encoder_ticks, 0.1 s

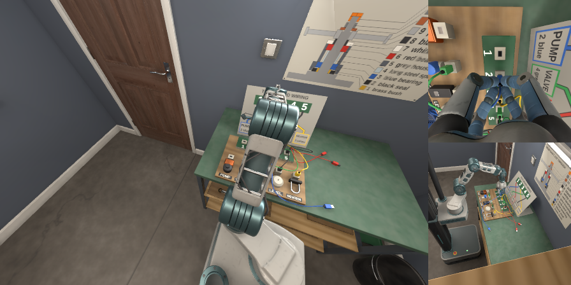R joints -63 65 28 91 0 61 42, 561 133 98, 1 0 -100, 72 -70 0, 11, tips 0 -15 158, 16 0 158, 0 15 158, -17 0 157. Torso joints 561. Base. Head 20 52. Camera 11 189 706, 58 21 -79, 33 -94 0
1336,2783,2370,3080,2045,2739,2531,11,0,-15,158,16,0,158,0,15,158,-17,0,157,561,0,0,2048,2270,2640

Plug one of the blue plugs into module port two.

1337,2782,2374,3080,2041,2734,2534,6,0,-13,157,14,0,157,0,13,157,-14,0,157,561,0,0,2048,2270,2640
